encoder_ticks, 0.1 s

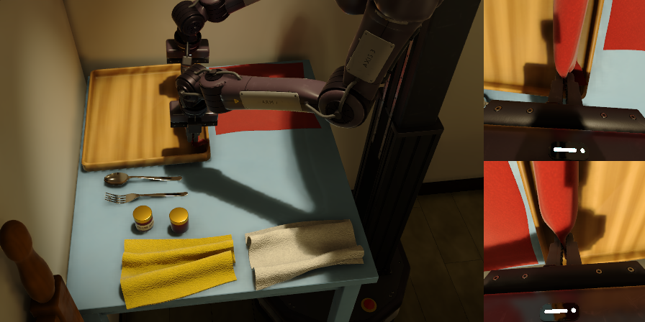R joints -7 13 -5 84 -15 -71 -68, 417 -281 55, 8 -12 -99, 100 1 8, 5. L joints 6 -4 -33 67 -14 -65 -43, 415 -50 54, 8 -18 -98, -100 -1 -8, 4. Torso joints 944. Base. Camera 405 903 1039, -8 -65 -75, -99 12 0
1974,2200,1986,3000,1876,1240,1271,5,2122,1997,1671,2815,1893,1309,1554,4,944,0,0,2048

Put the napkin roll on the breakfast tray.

1978,2199,1986,2996,1875,1240,1270,6,2126,1998,1669,2811,1895,1313,1554,5,944,0,0,2048
